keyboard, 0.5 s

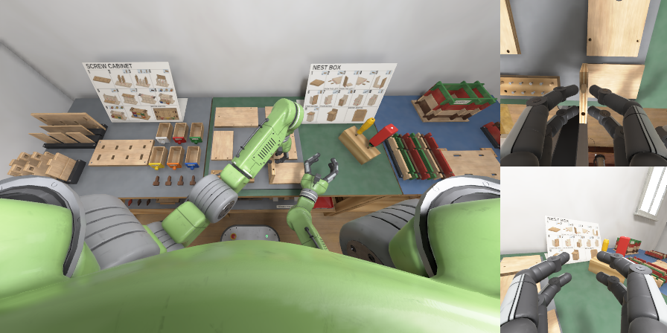R 291 590 298, 50 0 87, 85 -17 -49, 40, tips 18 -28 146, 18 28 146, -18 28 147, -18 -28 147. L 99 624 332, -2 100 -2, 100 2 0, 15, tips 19 15 146, 18 -16 147, -18 -15 146, -18 15 147. Base. Head 0 65. Camera 788, 0 91 42, 100 0 0

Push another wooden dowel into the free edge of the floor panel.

L> a1 r17 s1 i1 l1
